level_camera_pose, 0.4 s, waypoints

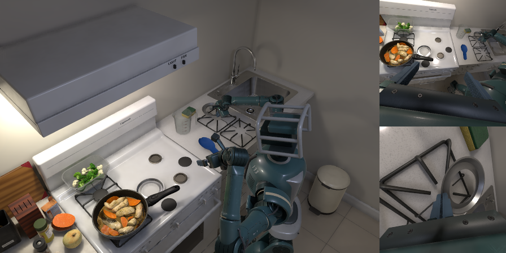R 176 1300 1658, -21 88 44, -40 -48 78, 2. L 78 878 846, -34 68 65, 89 0 46, 110. Base. Camera 2270, -1 65 76, 100 1 0
R544825665479588544460452578002 L519720461466568565589500546110 B500500500

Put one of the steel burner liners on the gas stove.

R548821634467588535439452564000
